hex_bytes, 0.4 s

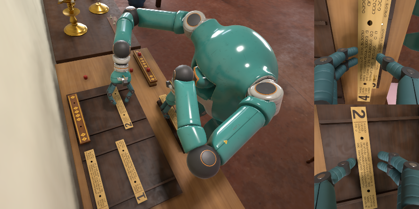R -92 732 561, -1 91 -42, -93 -17 -34, 41, tips 0 -30 145, 12 29 146, -12 29 146. L 145 714 496, 0 100 0, 92 0 40, 33, tips 0 26 145, 12 -24 146, -12 -24 146. Base. Camera 793, 9 80 60, 99 -11 0

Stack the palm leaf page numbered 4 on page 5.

800800800800800800AC78008008008008008008008008008008F1853800800800DAA800800800800800800800800800800800800
